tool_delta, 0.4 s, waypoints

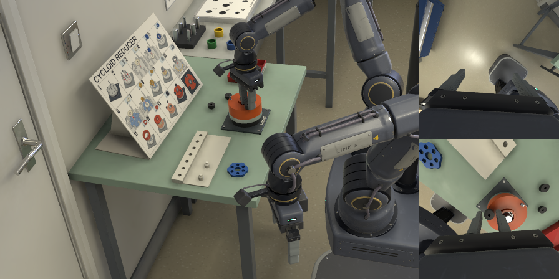R 17 1087 1585, 0 100 0, -53 0 85, 32. L 69 986 928, 0 100 0, -19 0 98, 110. Base. Camera 1186, -6 61 79, 100 9 0

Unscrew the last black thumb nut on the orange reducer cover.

R500499500500500599500 L500500500500500500500 B500500500
